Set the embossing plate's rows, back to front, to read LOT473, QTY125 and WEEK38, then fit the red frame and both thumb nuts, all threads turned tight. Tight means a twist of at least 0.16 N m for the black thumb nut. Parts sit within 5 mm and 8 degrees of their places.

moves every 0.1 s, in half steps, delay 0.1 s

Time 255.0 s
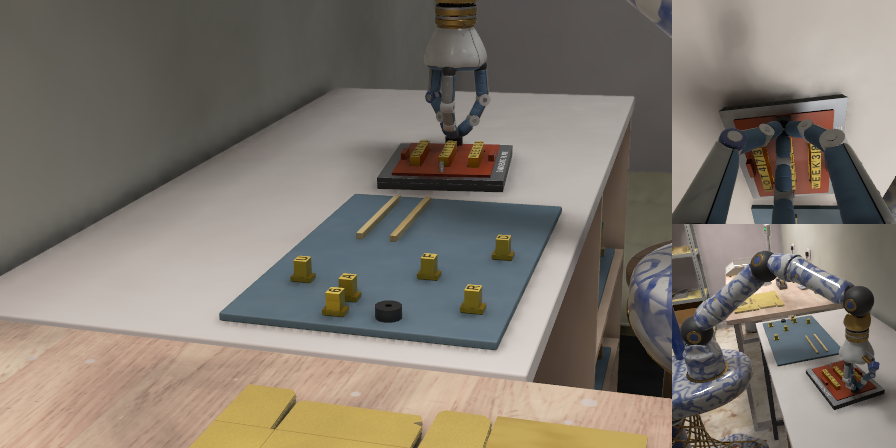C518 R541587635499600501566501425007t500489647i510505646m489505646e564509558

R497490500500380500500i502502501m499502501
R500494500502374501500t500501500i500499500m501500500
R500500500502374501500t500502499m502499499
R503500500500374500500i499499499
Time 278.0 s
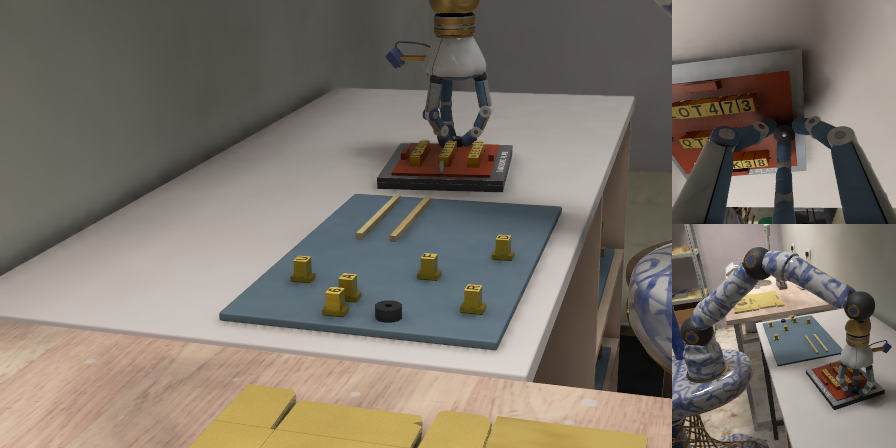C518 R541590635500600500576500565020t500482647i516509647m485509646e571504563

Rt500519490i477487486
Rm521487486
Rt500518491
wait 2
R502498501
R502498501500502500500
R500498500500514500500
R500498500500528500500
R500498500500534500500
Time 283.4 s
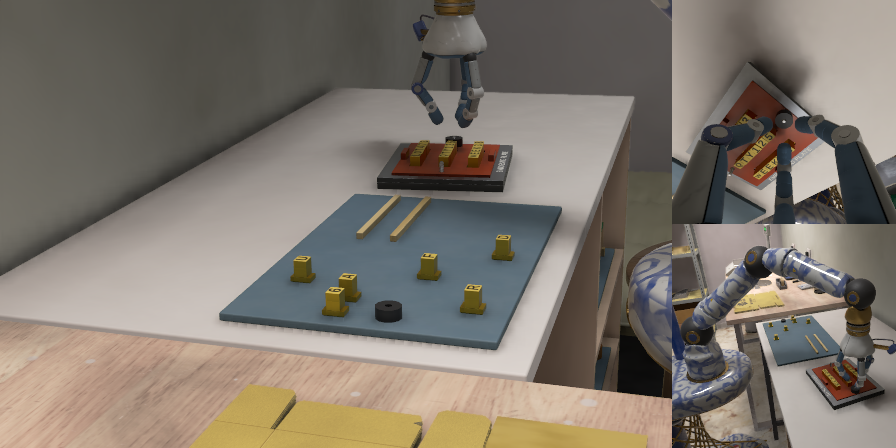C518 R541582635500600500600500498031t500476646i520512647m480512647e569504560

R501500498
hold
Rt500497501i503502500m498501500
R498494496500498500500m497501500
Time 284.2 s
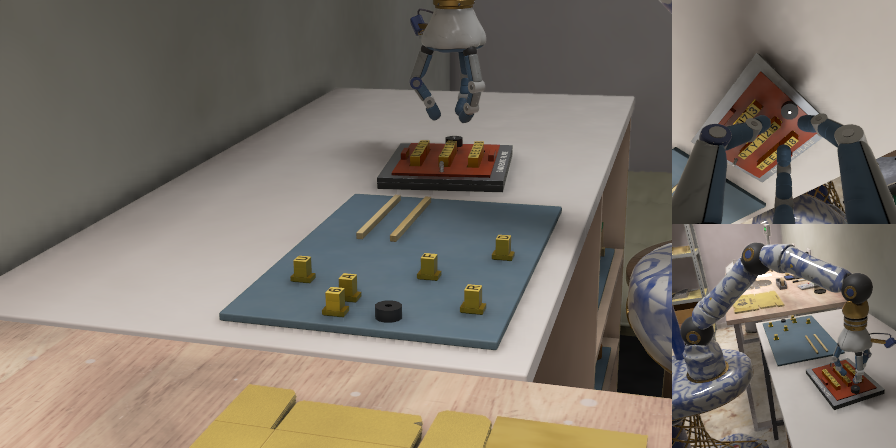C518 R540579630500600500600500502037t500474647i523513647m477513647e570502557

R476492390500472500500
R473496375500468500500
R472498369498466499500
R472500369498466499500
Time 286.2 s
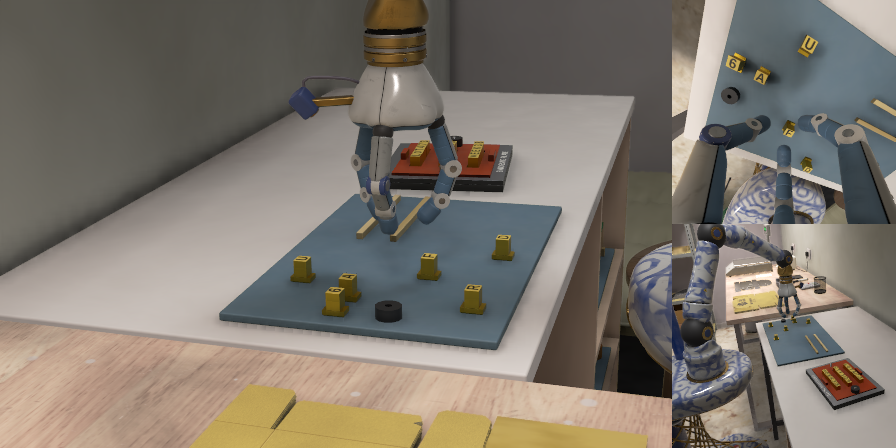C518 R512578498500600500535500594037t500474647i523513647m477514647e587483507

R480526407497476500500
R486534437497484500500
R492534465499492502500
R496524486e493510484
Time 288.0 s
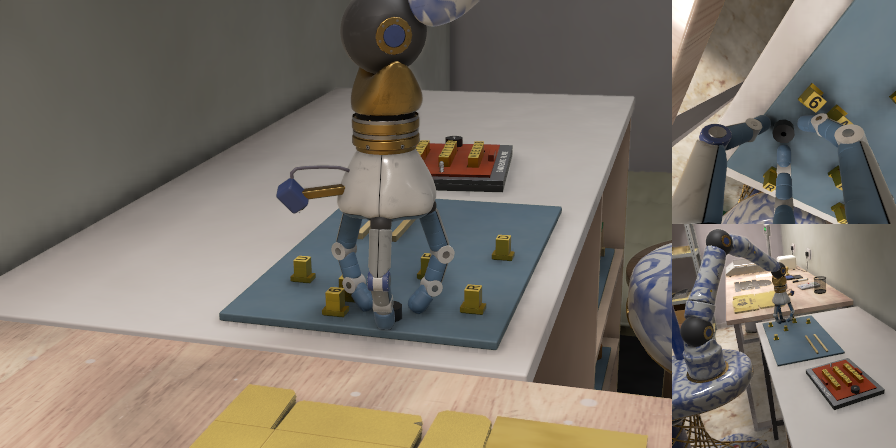C518 R509593480500600500520500598037t500474647i523513647m477514647e578491496

hold
Rt500506500i495497500m505497500
Ri491495500m510495500
Rt500506500i495497500m507496500
Rt500506500i495497500m505497500
Rt500504498i497498498m503498498
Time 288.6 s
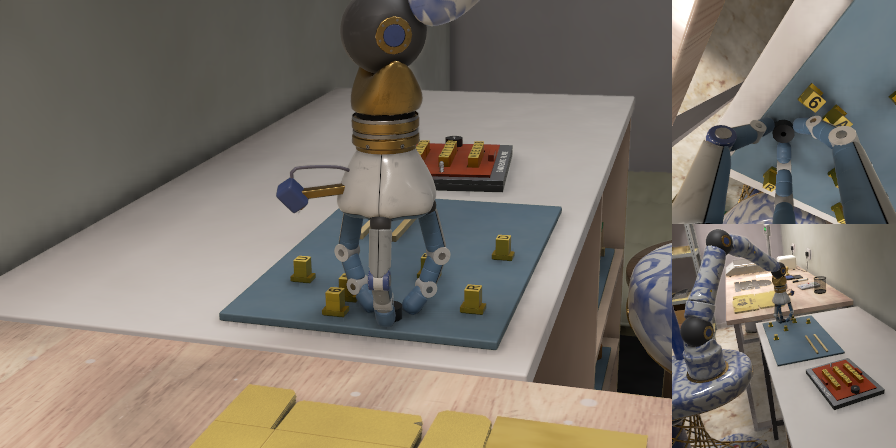C518 R509593480500600500520500598025t500479647i517510647m483510647e578491496

Rt500506497i492495496m507495496
Rt500509495i488492493m512493493
Rt500510496i488492494m512493494
hold
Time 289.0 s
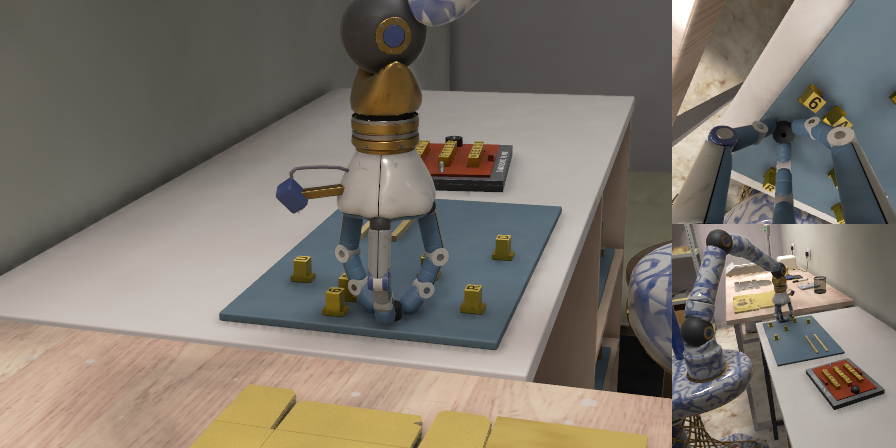C518 R509593480500600500520500598021t500481646i515509646m484509646e578491496

Ri489493494
hold
Rm512494494
hold
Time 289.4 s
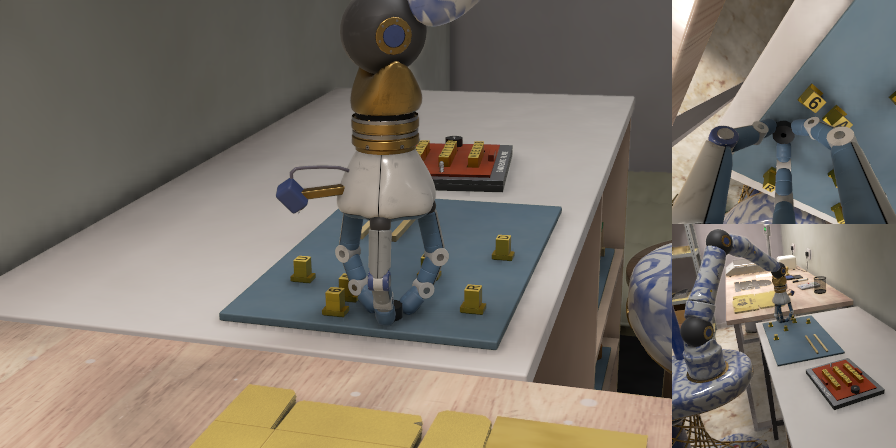C518 R509593480500600500520500598020t500481646i515509646m484509646e578491496

hold
R500490500
R500478500
R502456504500498500500
R504440511500494500500
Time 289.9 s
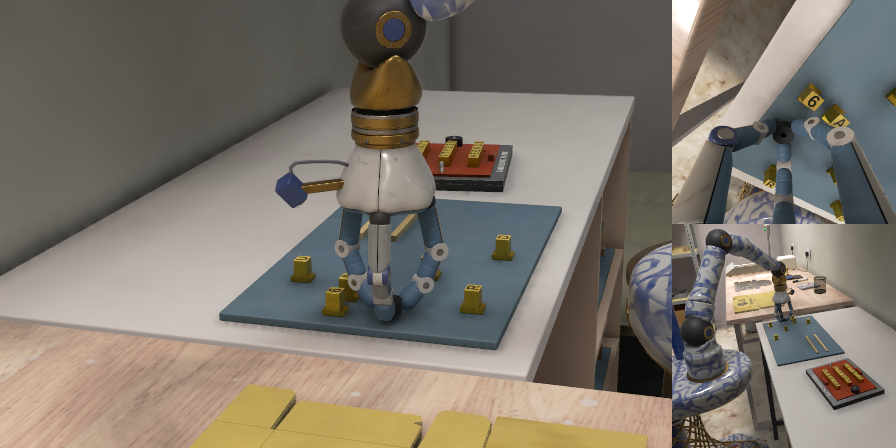C518 R509591480500600500520500598020t500481646i515509646m484509646e579491497

R506444531500482500500
R509462556500466500500
R515480589500448500500
R523492614501434498500
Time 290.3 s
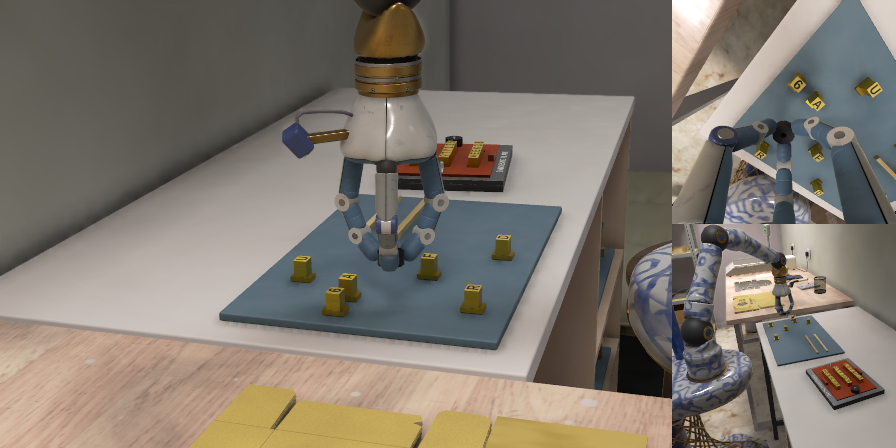C518 R510581486499600500507500600020t500481646i515509646m484509646e584486502

R526498630501424498500
R525500634500420500500
R527500635500418500500
R528500636501418498500
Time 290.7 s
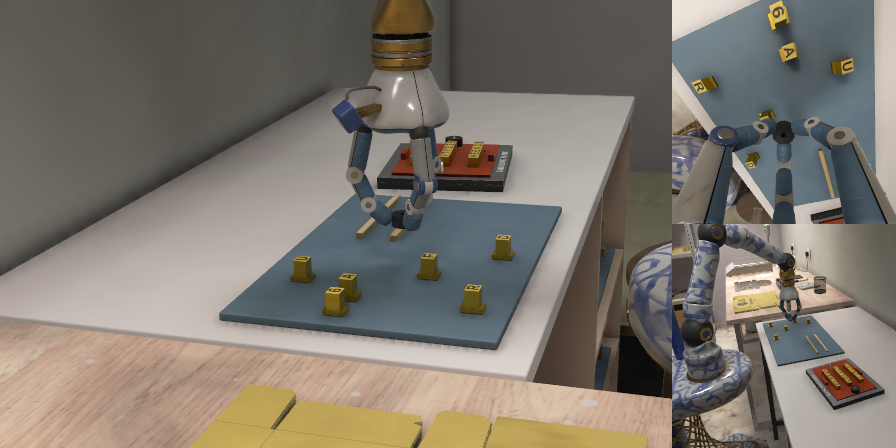C518 R515580512499600499457500590020t500481646i515509646m484509646e588482514

R527500638503418500500
R525500637503418500500
R525500637501418498500
R527500638501416498500
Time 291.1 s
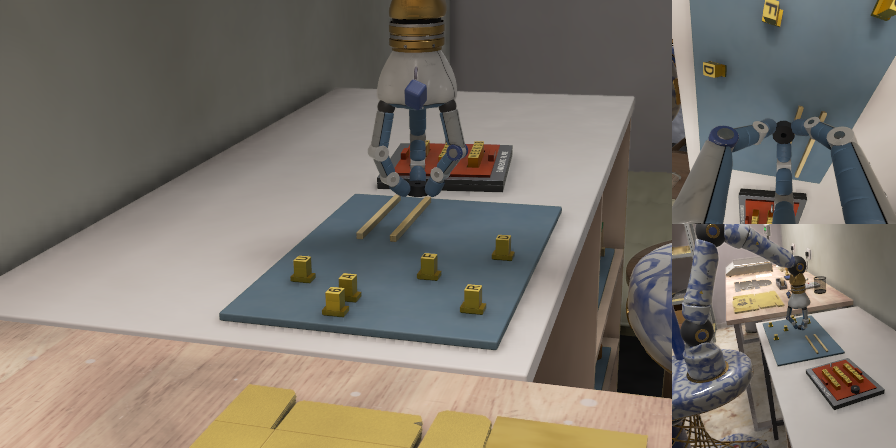C518 R521580540499600500414500552020t500481646i515509646m484509646e591480523

R525500637502418501500
R527500638502416501500
R527500638503418500500
R527502635503420500500
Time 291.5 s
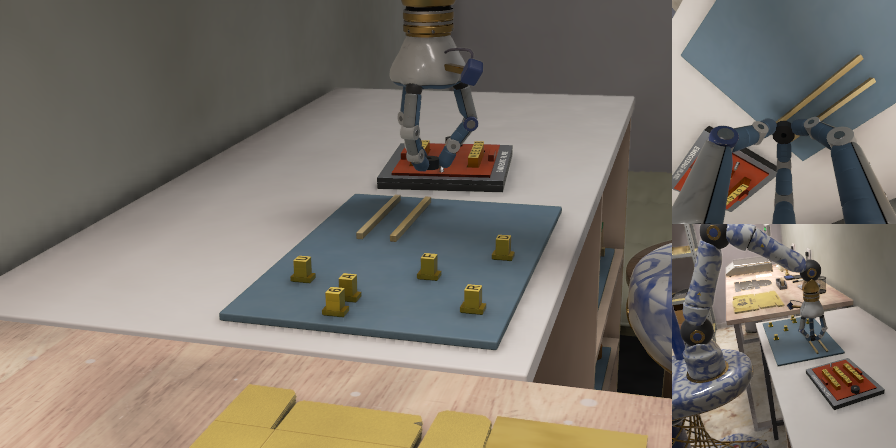C518 R527580568500600499400499495020t500482646i515509646m484509646e590481533

R524502620502428501500m512495495
R519504598500440500500
R513510567501458498500
R506516541503474500500
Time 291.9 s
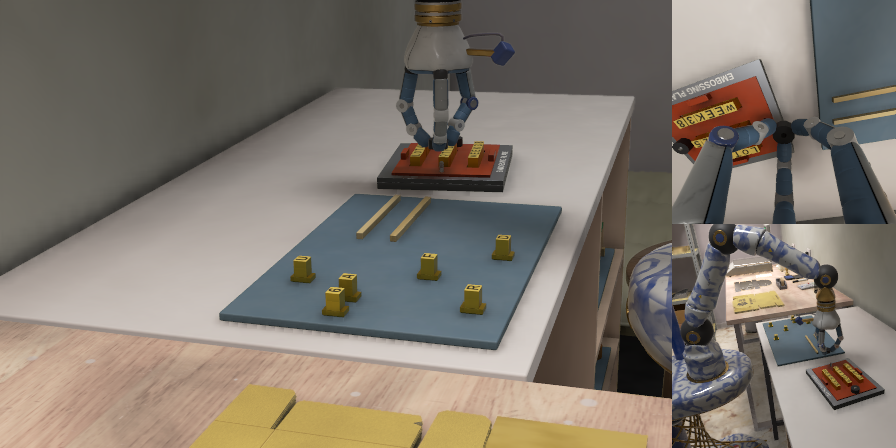C518 R532581593500600499415499447020t500482646i515509646m485510646e587485544

R502514517502488501500
R502510504502496501500
hold
hold
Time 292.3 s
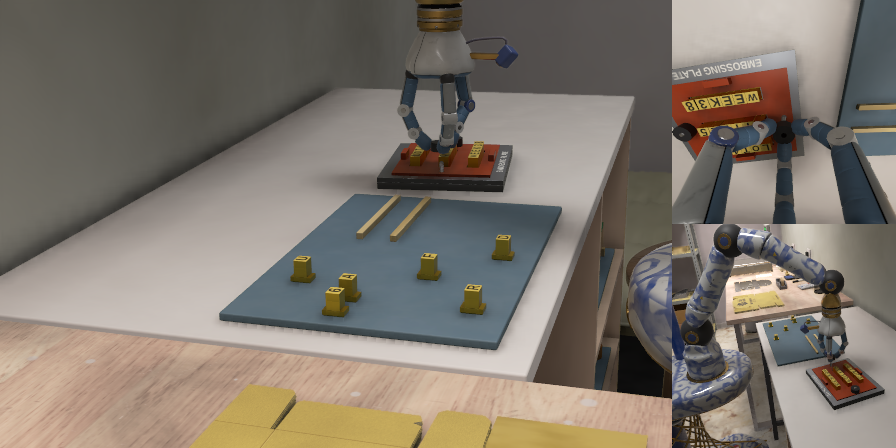C518 R533584599500600499422500437020t500482646i515509646m485510646e586487548

hold
hold
R500500500
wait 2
R500502500
R502506501
R503510500
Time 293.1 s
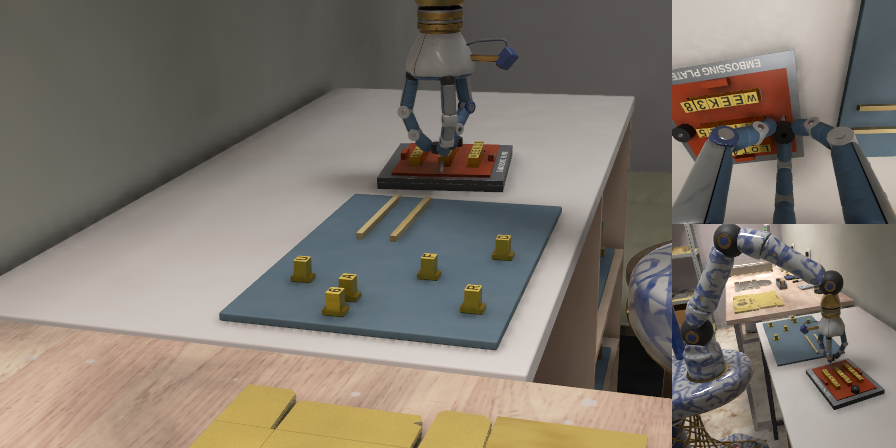C518 R533584599500600500422500437020t500482646i515509646m485510646e586487548

R503512500
R503512500t500509495i488494494m511494494
R502512501
R500510500
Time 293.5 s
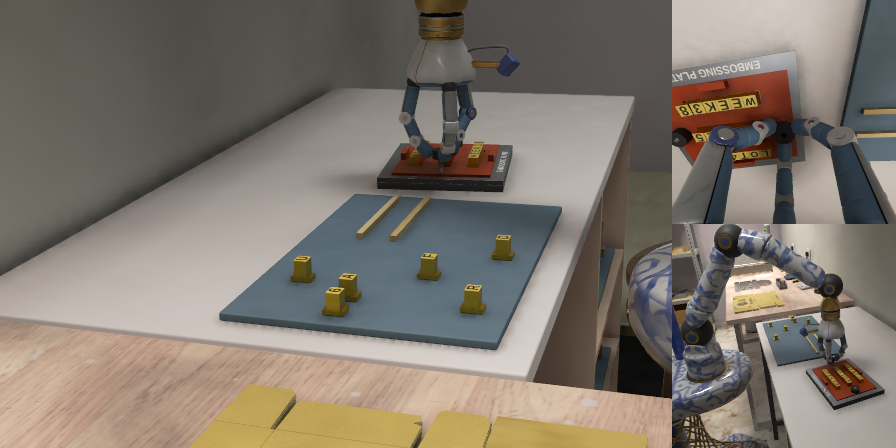C518 R533586599500600500422500437020t500482646i515509646m485510646e585487548

R500510500e490504497
R500512500
R500512500
R500510500
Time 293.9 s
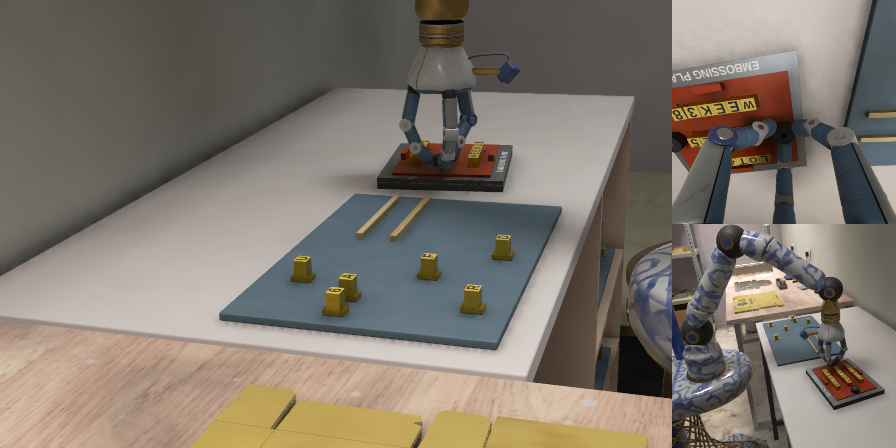C518 R533589599500600500422500437020t500482645i515510646m484510646e584488548

hold
hold
R500502500500542500500
R500502500500586500500
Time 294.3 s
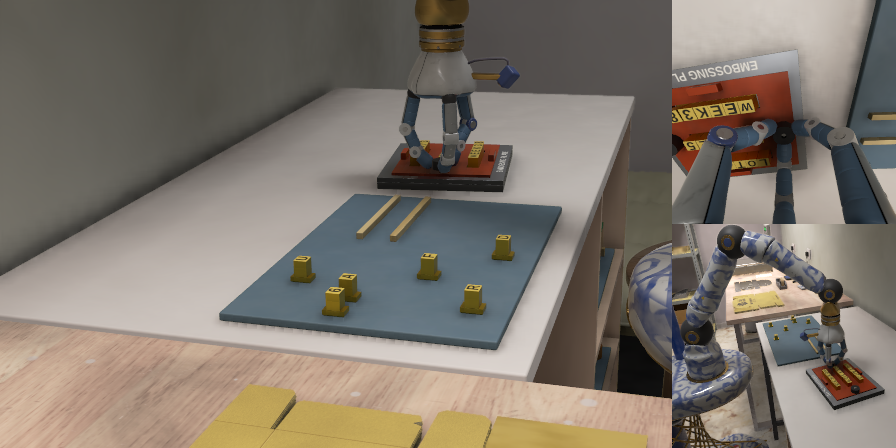C518 R533590599500600500422500437020t500482645i515510646m484509646e583488548

R500502500500606500500
R500502500500602500500
R500502500500566500500
R500502500498528499500
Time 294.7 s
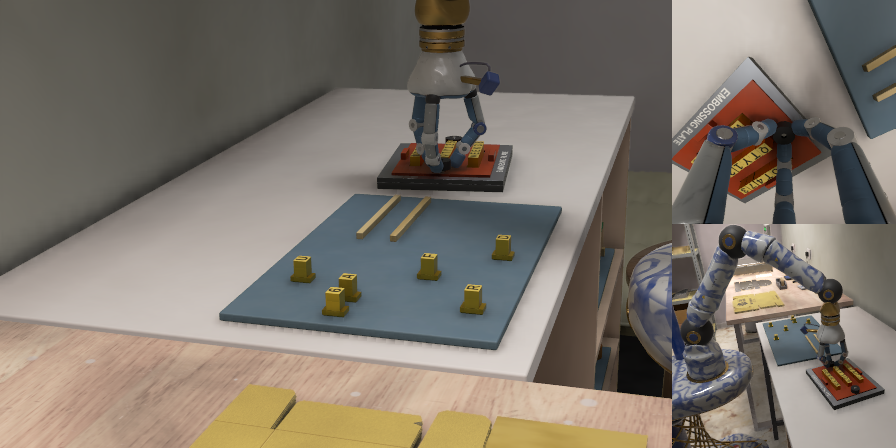C518 R533590599500600500400500497020t500482645i515510646m484510646e581488546

hold
hold
R500502500500480500500t500507498i492494496m509496496
R500500500500458500500t500502499i497498499m503499499
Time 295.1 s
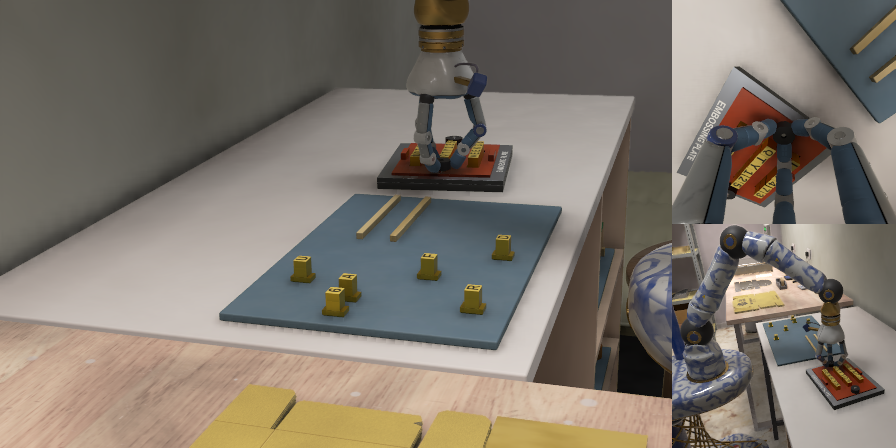C518 R533590599500600500400500509020t500482645i515510646m484509646e581489545

R500490500500436500500t500499500i501500500m500501500
R500480500500422500500i501501500m499501500
R499476502500406500500t500499500i501501500m499501500
R500480500502404501500i501501500
